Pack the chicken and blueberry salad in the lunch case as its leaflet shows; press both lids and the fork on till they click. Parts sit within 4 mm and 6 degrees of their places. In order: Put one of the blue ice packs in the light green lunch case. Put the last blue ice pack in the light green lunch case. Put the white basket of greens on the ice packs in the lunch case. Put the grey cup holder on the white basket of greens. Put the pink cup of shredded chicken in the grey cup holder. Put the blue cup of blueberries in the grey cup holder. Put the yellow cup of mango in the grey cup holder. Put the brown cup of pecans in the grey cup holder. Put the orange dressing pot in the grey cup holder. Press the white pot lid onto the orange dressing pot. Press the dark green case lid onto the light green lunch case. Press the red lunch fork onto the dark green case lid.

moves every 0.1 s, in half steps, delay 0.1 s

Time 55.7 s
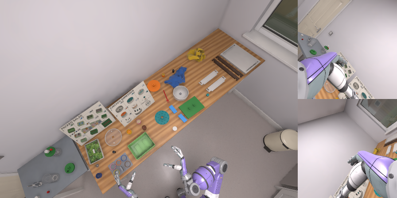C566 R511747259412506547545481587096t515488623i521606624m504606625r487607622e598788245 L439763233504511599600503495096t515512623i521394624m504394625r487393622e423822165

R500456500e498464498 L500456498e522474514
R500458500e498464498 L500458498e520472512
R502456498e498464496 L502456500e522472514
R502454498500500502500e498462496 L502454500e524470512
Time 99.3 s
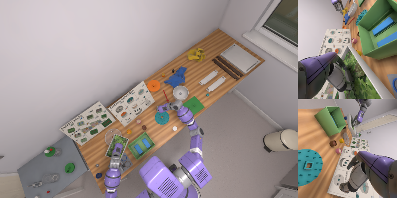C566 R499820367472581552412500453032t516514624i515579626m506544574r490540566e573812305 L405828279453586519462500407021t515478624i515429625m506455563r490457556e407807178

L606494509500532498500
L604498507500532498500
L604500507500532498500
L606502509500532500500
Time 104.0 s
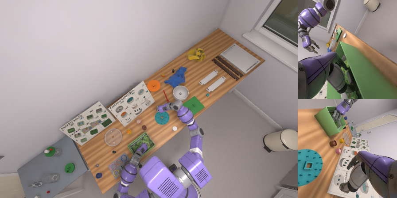C566 R499820367472581552412500453032t516514624i515579626m506544574r490540566e573812305 L454850283469587538422499438033t515486624i515420626m506457573r490460565e418822187

L496432498484482500500
L486432488478476498500
L476438478474472498500
L466450470474472496500
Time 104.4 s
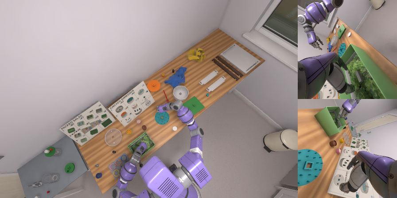C566 R499820367472581552411500453032t516514624i515579626m506544574r490540566e573812305 L453837282465590525430493429033t515486624i515420626m506457574r490460566e416819196

L456458460474472494500
L446468450476474492500
L434482441480482490500
L425494435484490486500
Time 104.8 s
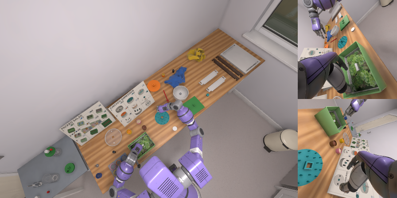C566 R499820367472581552412500453032t516514624i515579626m506544574r490540566e573812305 L444828273466594501445481419033t515486624i515420626m506457574r490460566e412812198

L423506433490500484500
L421518431496510482500
L421530431502518480500
L423536435504524480500
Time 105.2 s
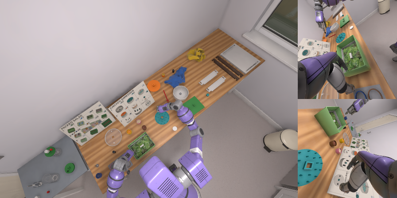C566 R499820367472581552412500453032t516514624i515579626m506544574r490540566e573812305 L428829258477597494443482420033t515486624i515420626m506457574r490460566e407807178

L425544439506526480500
L428550441506528480500
L436552447502524484500
L448548458500518488500
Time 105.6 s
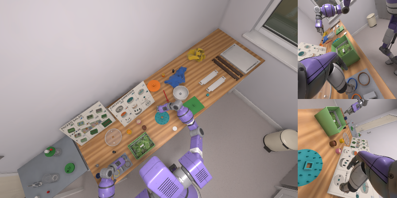C566 R499820367472581552412500453032t516514624i515579626m506544574r490540566e573812305 L412838245493600501427495432033t515486624i515420626m506457574r490460566e408801159

L462540470498512492500
L478528480496506494500
L490514492
L498504498
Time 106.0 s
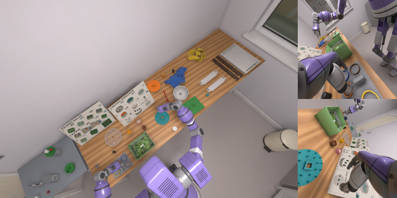C566 R499820367472581552412500453032t516514624i515579626m506544574r490540566e573812305 L404847238500600501421501439033t515486624i515420626m506457574r490460566e409802158

hold
hold
L500514500t500495500i500505500
L500530498
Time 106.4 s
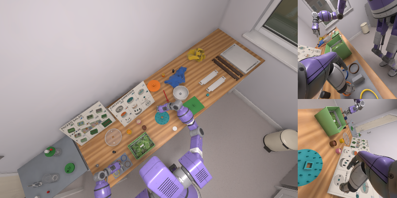C566 R499820367472581552412500453032t516514624i515579626m506544574r490540566e573812305 L404847237500600500421500439032t515486624i515421626m506457574r490460566e409802158

L502544498498500502500t500495500i500505500
L502544498t500499500i500502500
L502538498t501494499i501507499m500500499r500500499
L500526498t500499500i500502500m500500501r500500501
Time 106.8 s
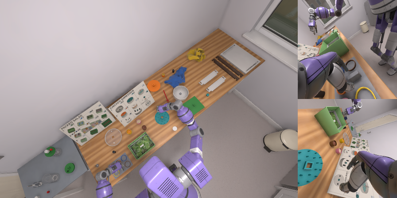C566 R499820367472581552412500453032t516514624i515579626m506544574r490540566e573812305 L404856237500600499421499439025t515481624i515426626m506457574r490460566e411805158

L500514500t500496499i500505499m500499500r499500500
Lt500501500i500498500m500500501r500500501
hold
hold
